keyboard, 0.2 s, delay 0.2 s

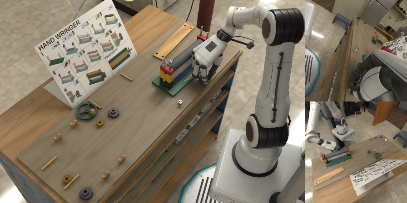R 244 1134 1045, 0 100 0, -84 0 -55, 9, tips 21 47 177, 34 75 179, 9 80 178, -14 57 94, -30 55 85. Camera 1172, 1 78 63, 100 -1 0

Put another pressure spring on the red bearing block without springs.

> r28 w2 x9 index 0 -2 -1 middle 0 -1 -1 ring 0 0 -2 little 0 1 -2
